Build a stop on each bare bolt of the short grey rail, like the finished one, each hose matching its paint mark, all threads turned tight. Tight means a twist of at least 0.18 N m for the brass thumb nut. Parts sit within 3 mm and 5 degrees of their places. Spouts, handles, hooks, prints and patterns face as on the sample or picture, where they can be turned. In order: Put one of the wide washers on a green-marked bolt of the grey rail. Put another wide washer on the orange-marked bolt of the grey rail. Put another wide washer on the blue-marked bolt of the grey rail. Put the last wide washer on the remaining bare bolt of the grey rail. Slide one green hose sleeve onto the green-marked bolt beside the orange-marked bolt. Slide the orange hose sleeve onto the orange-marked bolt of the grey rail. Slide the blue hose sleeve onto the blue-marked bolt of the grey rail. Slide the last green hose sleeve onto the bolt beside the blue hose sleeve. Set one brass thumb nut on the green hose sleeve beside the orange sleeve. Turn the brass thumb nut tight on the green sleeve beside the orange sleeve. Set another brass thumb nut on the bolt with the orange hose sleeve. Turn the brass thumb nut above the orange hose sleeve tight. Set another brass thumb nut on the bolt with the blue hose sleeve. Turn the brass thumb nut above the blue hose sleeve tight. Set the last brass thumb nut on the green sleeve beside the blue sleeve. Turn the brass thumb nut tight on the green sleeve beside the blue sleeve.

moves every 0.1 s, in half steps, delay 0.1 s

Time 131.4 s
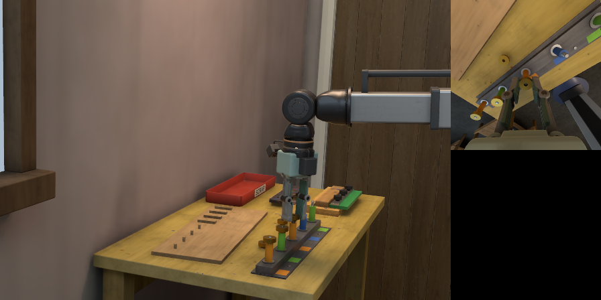C509 R543593601500600500590500544023e567535595

R500502500500656500500
R500502500500656500500
R500502500500656500500
R500502500500658500500
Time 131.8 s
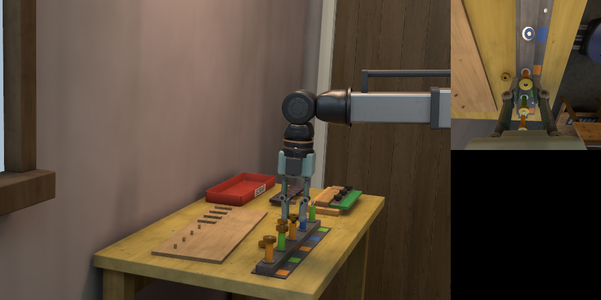C509 R543593601500600500593500463023e567535595

R500502500500658500500
R500502500500658500500
R500502500500656500500
R500502500500656500500
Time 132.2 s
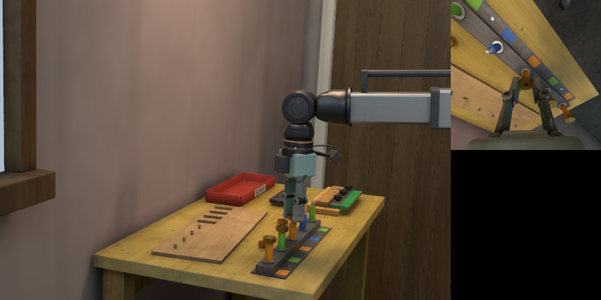C509 R542593601500600500535500406023e567535595

R500502500500656500500
R500502500500658500500
R500502500500658500500
R500502500500658500500
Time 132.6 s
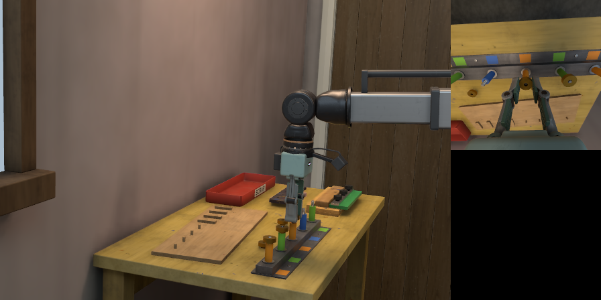C509 R542593601500600500454500411023e567535595

R500502500500656500500
R499502498500656500500
R499502498500656500500
R499502498500658500500
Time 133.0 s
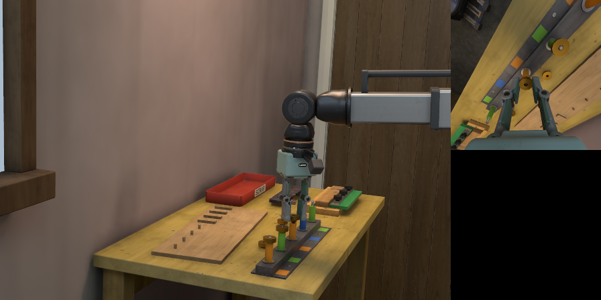C509 R543593601500600500403500475023e567535595

R499502498500658500500
R499502498500658500500
R499502498500656500500
R499502498500656500500
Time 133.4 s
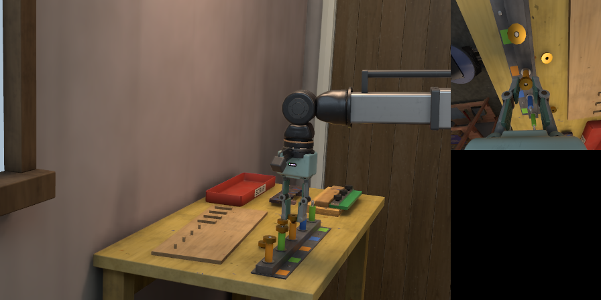C509 R543593601500600500417500555023e567535595

R499502498500656500500
R499502498500632500500
R499502498500588500500
hold
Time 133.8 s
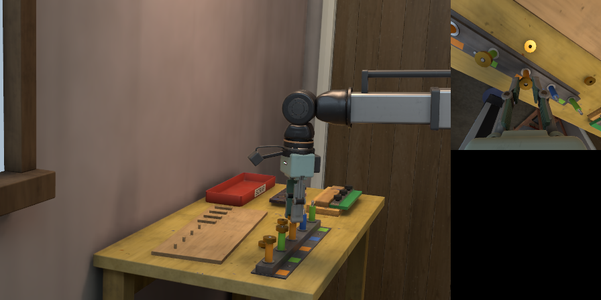C509 R543593601500600500483500599023e567535595

hold
hold
hold
hold
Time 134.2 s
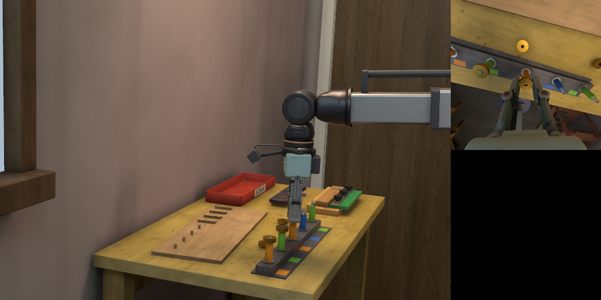C509 R543593601500600500503500600023e567535595

R500500500500498500511
R500500500500490500500
R500500500500452500500
R500500500500408500500
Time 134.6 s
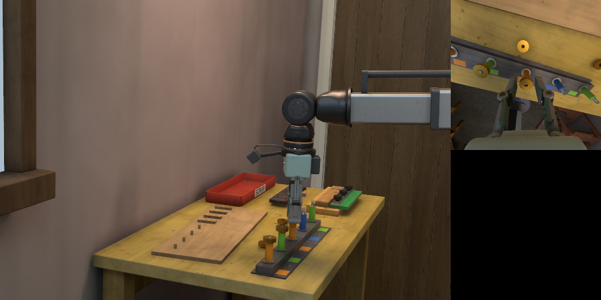C509 R543594601500600500500500600035e567535595

R500500500500370500500
R500500500500352500500
R500500500500346500500
R500500500500344500500
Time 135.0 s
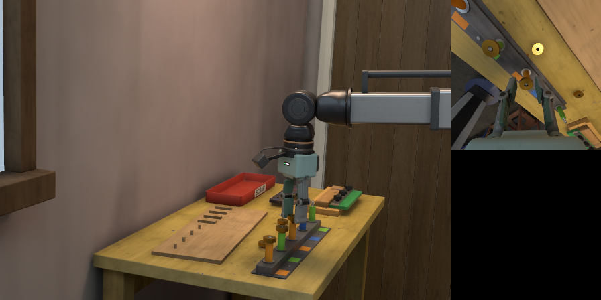C509 R543594601500600500440500580035e567535595

R500500500500344500500
R500500500500344500500
R500500500500344500500
R500500500500344500500
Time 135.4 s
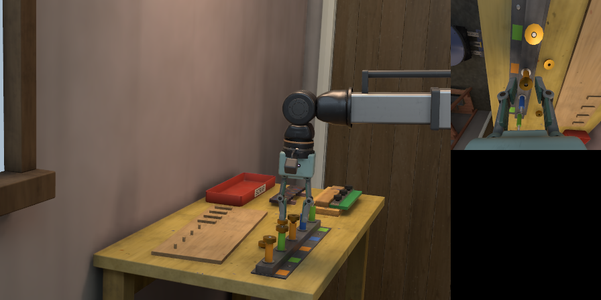C509 R543594601500600500400500509035e567535595

R500500500500344500500
R500500500500344500500
R500500500500344500500
R500500500500344500500
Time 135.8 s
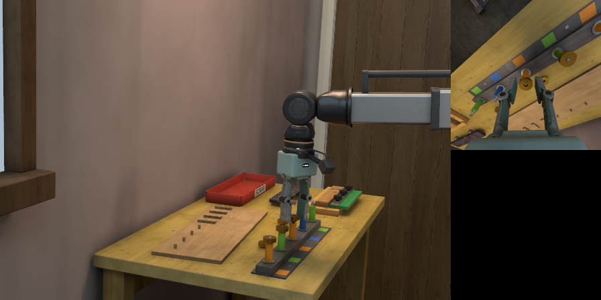C509 R543594601500600500426500433035e567535595

R500500500500344500500
R500500500500342500500
R500500500500342500500
R500500500500342500500
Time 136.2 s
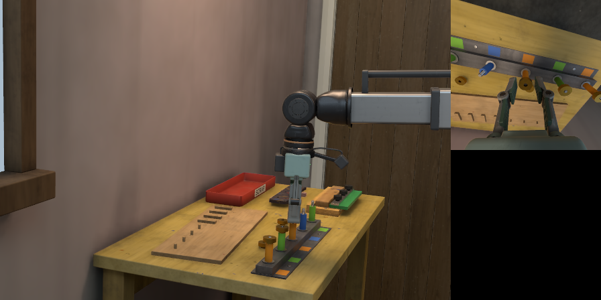C509 R543594601500600500501500400035e567535595

R500500500500344500500
R500500500500344500500
R500500500500344500500
R500500500501344502500
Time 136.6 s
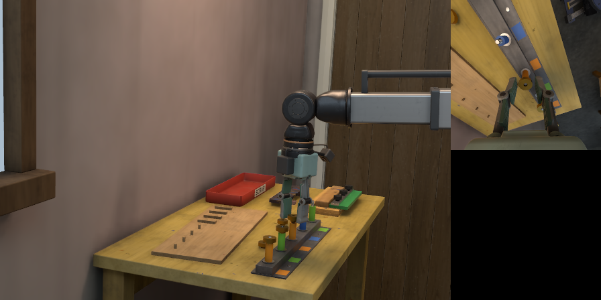C509 R543594601500600500575500434035e567535595

R500500500501344502500
R500500500501344502500
R500500500500344500500
R500500500500344500500
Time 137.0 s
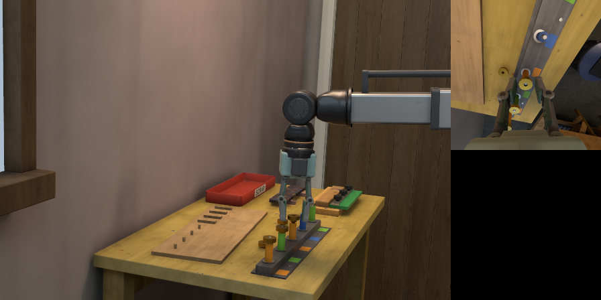C509 R543594601500600500599500511035e567535595

R500500500500342500500
R500500500500350500500
R500500500500388500500
R500500500500442500479
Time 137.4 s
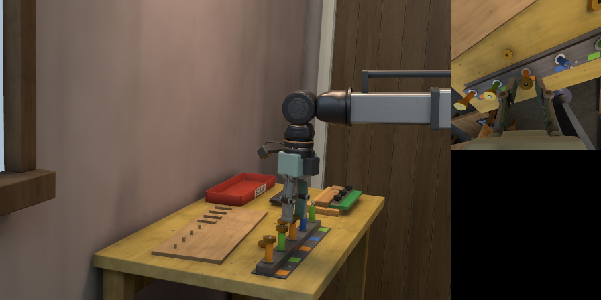C509 R543594601500600500560500580035e567535595

R500500500500518500500
R500500500500582500500
R500500500500626500500
R500500500500648500500
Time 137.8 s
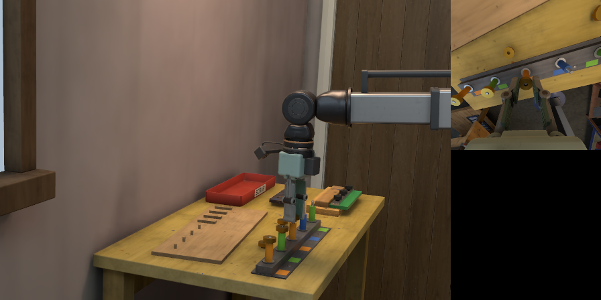C509 R543594601500600500565500576025e567535595

R500500500500654500500
R500500500500656500500
R500502500500656500500
R500502500500658500500
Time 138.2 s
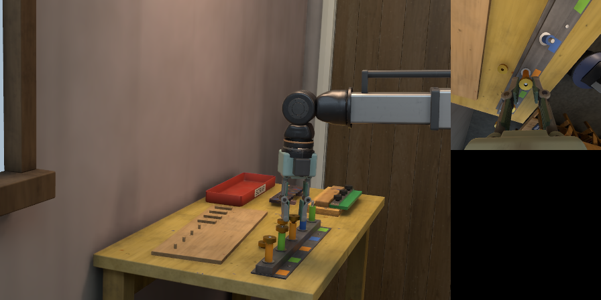C509 R543594601500600500600500504025e567535595

R500502500500658500500
R500502500500658500500
R500502500500656500500
R500500500499656498500
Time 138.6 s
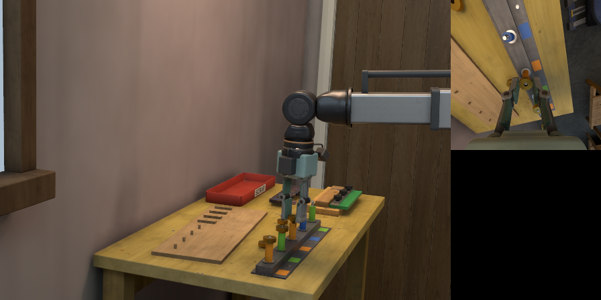C509 R543594601500600500570500429025e567535595

R500500500499656498500
R500500500499658498500
R500502500500658500500
R502502499500658500500
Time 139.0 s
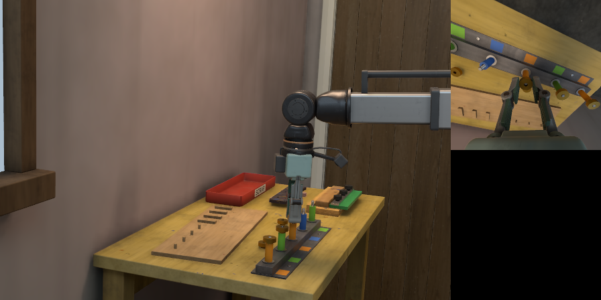C509 R542594601500600500505500400025e567535595

R502500499500656500500
R502500499500656500500
R502500499500656500500
R500500500498658501500
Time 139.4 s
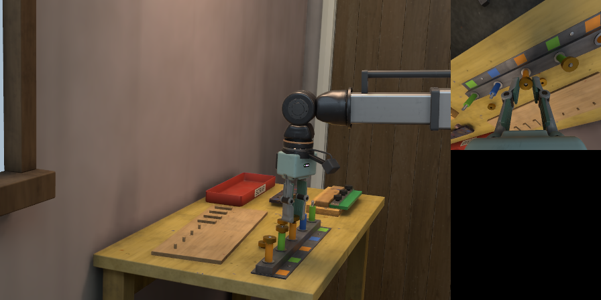C509 R543594601500600500422500438025e567535595

R499500498498658501500
R499502498500658500500
R499502498500656500500
R499502498500656500500
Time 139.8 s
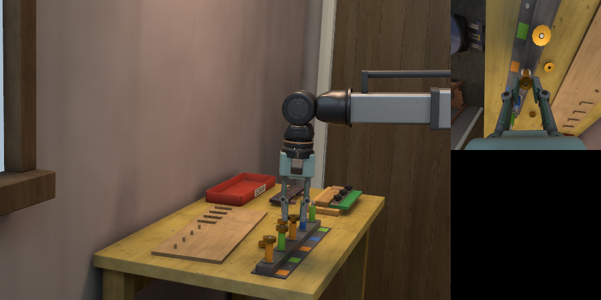C509 R543594601500600500400500506025e567535595

R499500498500656500500
R499500498500658500500
R499500498500658500500
R499500498500650500500
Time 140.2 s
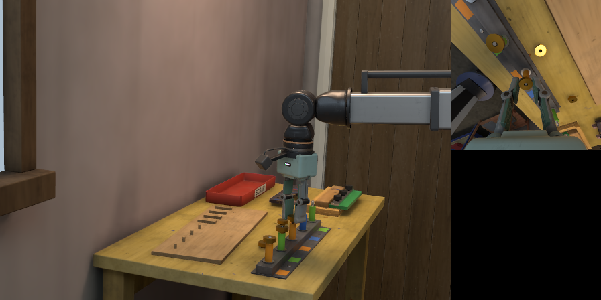C509 R543594601500600500446500584025e567535595

R499500498500610500500
R499500498500564500500
hold
hold
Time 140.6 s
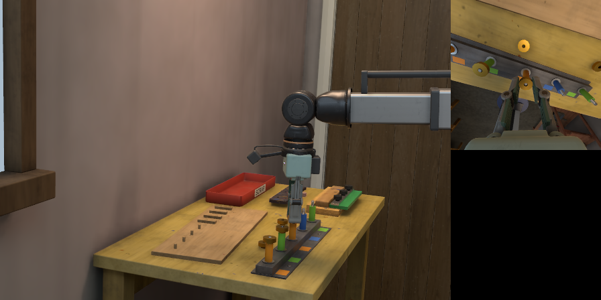C509 R543594601500600500500500600025e567535595

hold
hold
R499500498500500500510
R499500498500492500500
R499500498500452500500
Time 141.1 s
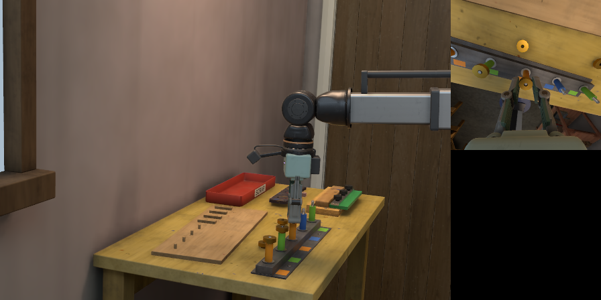C509 R543594601500600500503500600025e567535595

R500500500500406500500
R501500502500370500500
R499500503500352500500
R500500500500346500500
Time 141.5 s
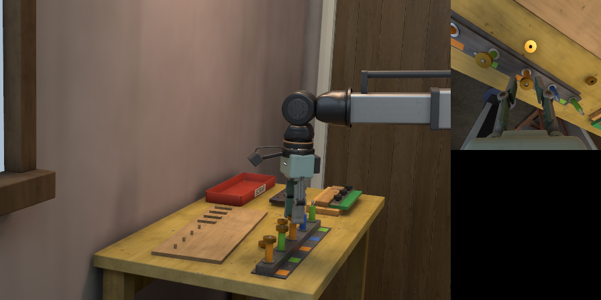C509 R543594601500600500466500594035e567535595

R500500500498344501500
R500500500498344501500
R500500500500344500500
R500500500500344500500
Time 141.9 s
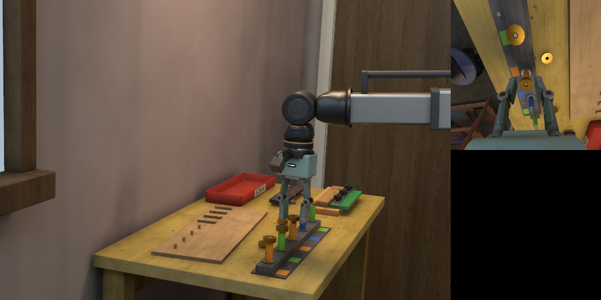C509 R543594601500600500408500539035e567535595

R500500500500344500500
R500500500500344500500
R500500500500344500500
R500500500500344500500
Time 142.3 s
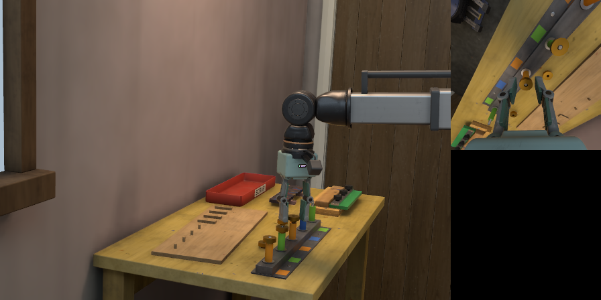C509 R543594601500600500405500468035e567535595

R500500500500344500500
R500500500500342500500
R500500500500342500500
R500500500500342500500
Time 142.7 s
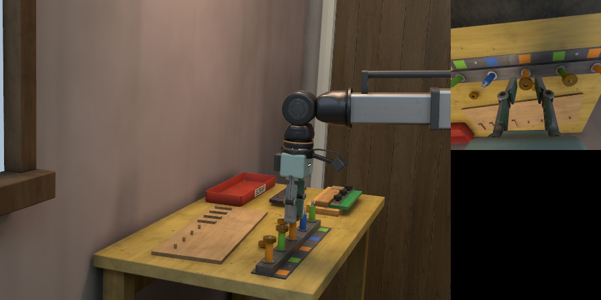C509 R543594601500600500470500405035e567535595

R500500500500344500500
R500500500500344500500
R500500500500344500500
R500500500500344500500
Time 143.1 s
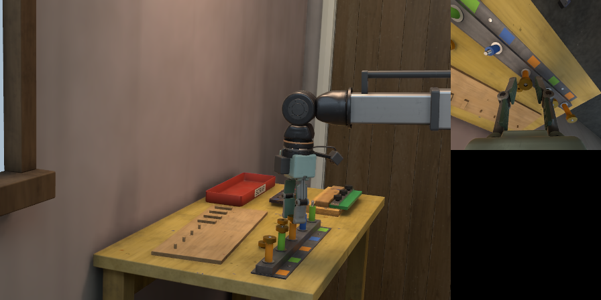C509 R543594601500600500551500414035e567535595

R500500500500344500500
R500500500500344500500
R500500500500344500500
R500500500500344500500
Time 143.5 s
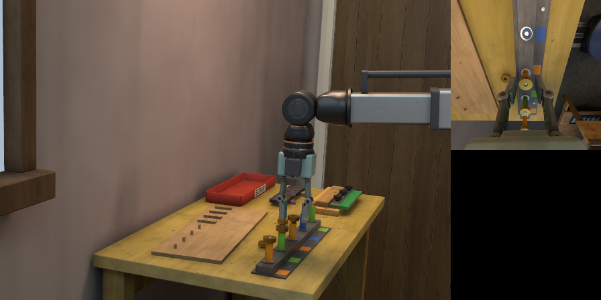C509 R543594601500600500598500480035e567535595

R500500500500344500500
R500500500500342500500
R500500500500350500500
R500500500500388500500
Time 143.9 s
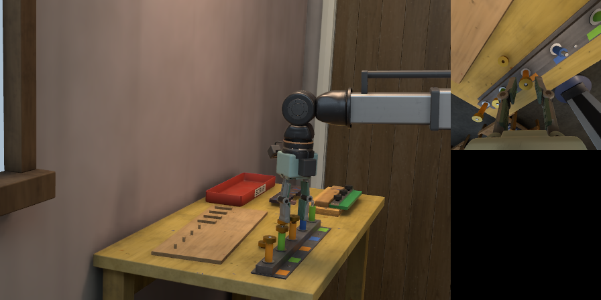C509 R543594601500600500581500559035e567535595

R500500500500442500479
R500500500500518500500
R500500500500582500500
R500500500500626500500
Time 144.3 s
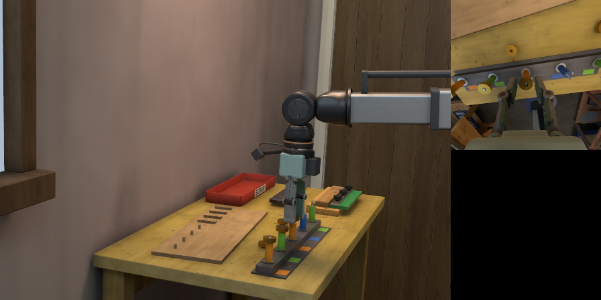C509 R543594601500600500549500587033e567535595

R500500500500648500500
R500500500500654500500
R500500500500656500500
R500500500500656500500
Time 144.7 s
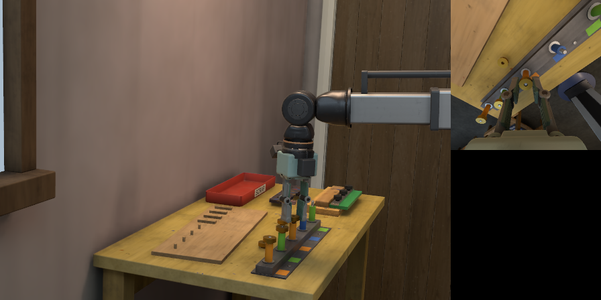C509 R543594601500600500594500535025e567535595

R500500500500656500500
R500500500500658500500
R500500500500658500500
R500500500500658500500
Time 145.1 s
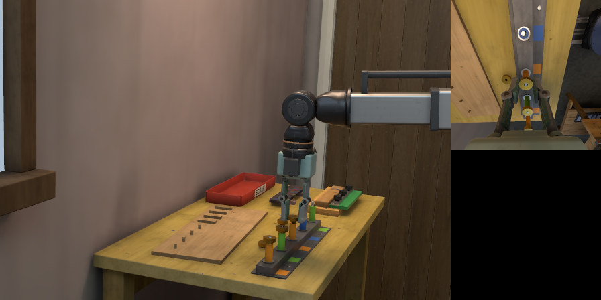C509 R543594601500600500593500464025e567535595

R500500500500656500500
R500500500500656500500
R500500500500656500500
R500500500500658500500
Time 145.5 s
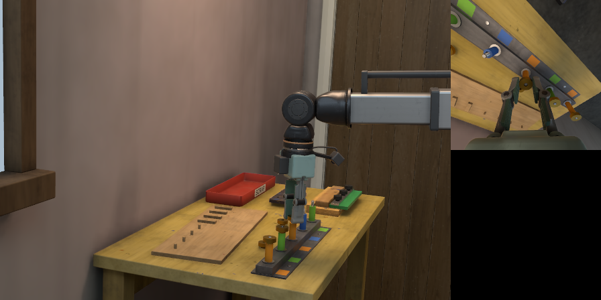C509 R543594601500600500525500403025e567535595

R500500500500658500500
R500500500500658500500
R500500500500656500500
R500500500500656500500
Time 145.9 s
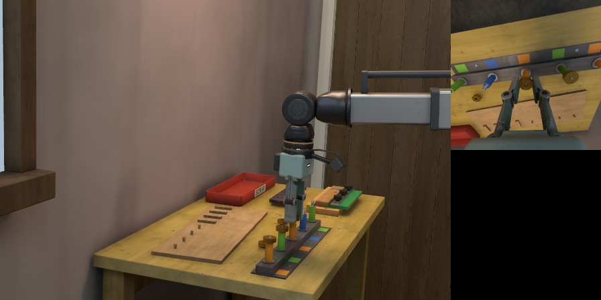C509 R543594601500600500454500411025e567535595

R500500500500656500500
R499500498500658500500
R499500498500658500500
R499500498500658500500
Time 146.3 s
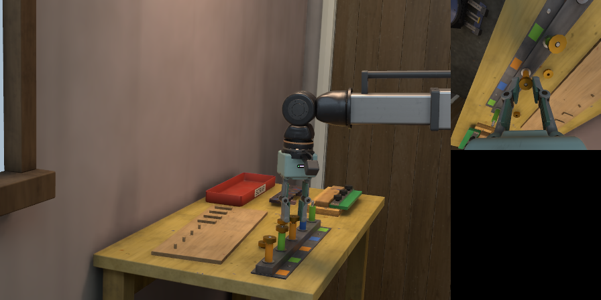C509 R543594601500600500401500485025e567535595

R499500498500656500500
R499500498500656500500
R499500498500656500500
R499500498500658500500
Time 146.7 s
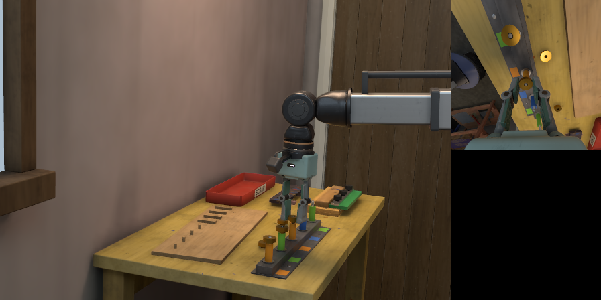C509 R543594601500600500423500563025e567535595

R499500498500650500500
R499500498500610500500
R499500498500566500500
hold
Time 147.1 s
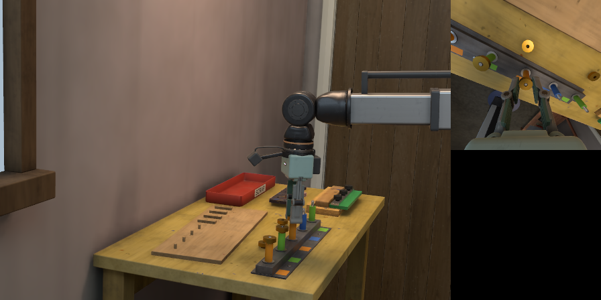C509 R543594601500600500490500600025e567536595

hold
hold
hold
R500500500500498500510
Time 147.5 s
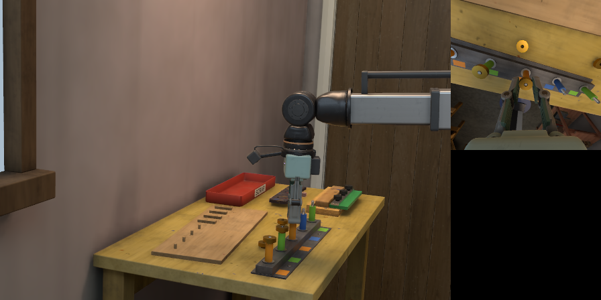C509 R543594601500600500503500600025e567536595

R500500500500490500500
R500500500500450500500
R499500498500406500500
R499500498500370500500
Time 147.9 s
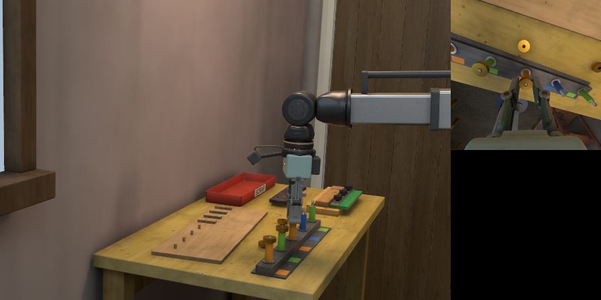C509 R543594601500600500492500600027e567536595

R500500500500352500500
R500500500500346500500
R500500500500344500500
R500500500500344500500
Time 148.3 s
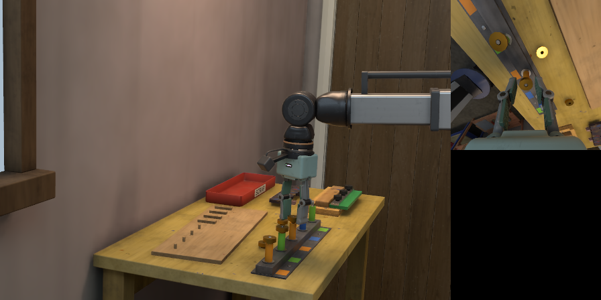C509 R543594601500600500432500573035e567536595

R500500500500344500500
R500500500500344500500
R500500500500344500500
R500500500500344500500
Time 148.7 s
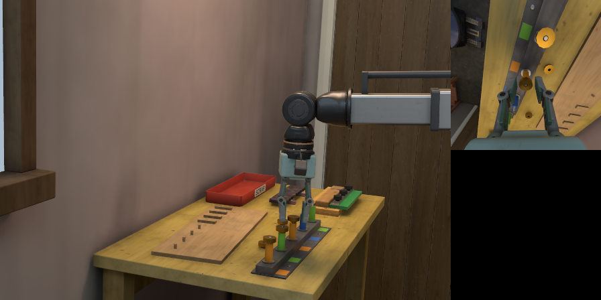C509 R543594601500600500401500488035e567536595

R500500500500344500500
R500500500500344500500
R500500500500344500500
R500500500500342500500
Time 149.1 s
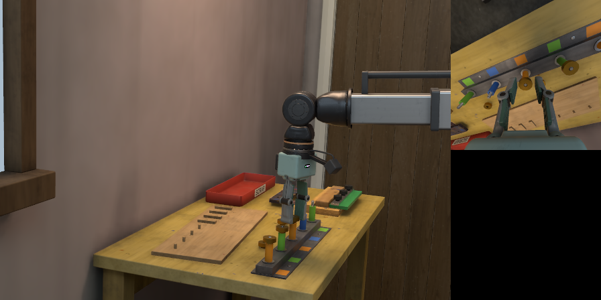C509 R543594601500600500434500425035e567536595

R500500500500342500500
R500500500500342500500
R500500500500344500500
R500500500500344500500
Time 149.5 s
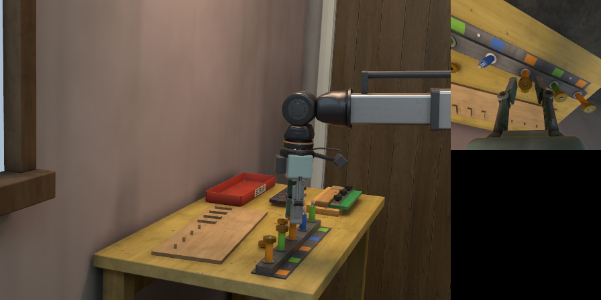C509 R543594601500600500512500401035e567536595

R500500500500344500500
R500500500500344500500
R500500500501344502500
R500500500501344502500
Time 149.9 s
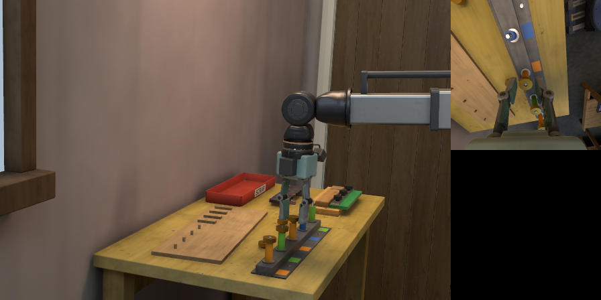C509 R543594601500600500587500450035e567536595

R500500500501344502500
R500500500500344500500
R500500500500342500500
R500500500500342500500
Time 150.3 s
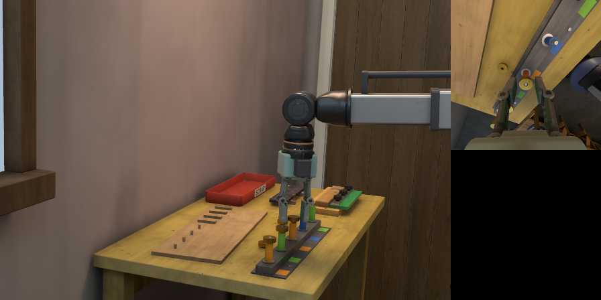C509 R543594601500600500595500531035e567536595

R500500500500350500500
R500500500500390500500
R500500500500442500479
R500500500500518500500
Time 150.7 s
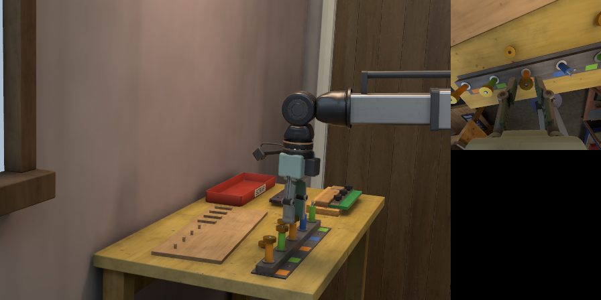C509 R543594601500600500554500584035e567536595

R500500500500582500500
R500500500500626500500
R500500500500648500500
R500500500500654500500
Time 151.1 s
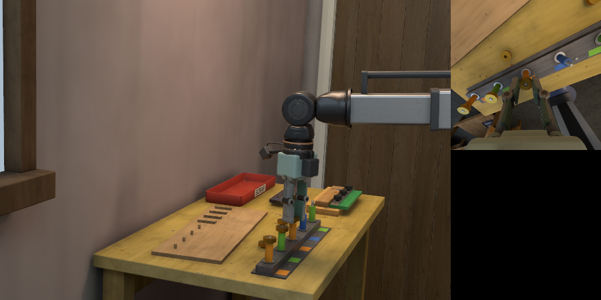C509 R543594601500600500579500562023e567536595

R500500500500656500500
R500500500500656500500
R500500500500658500500
R500500500500658500500
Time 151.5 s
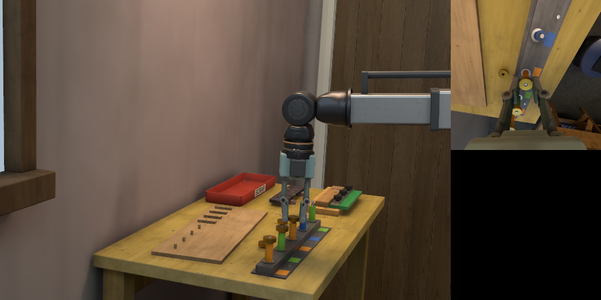C509 R543594601500600500600500494023e567536595

R500500500500658500500
R500500500500656500500
R500500500500656500500
R500500500500656500500
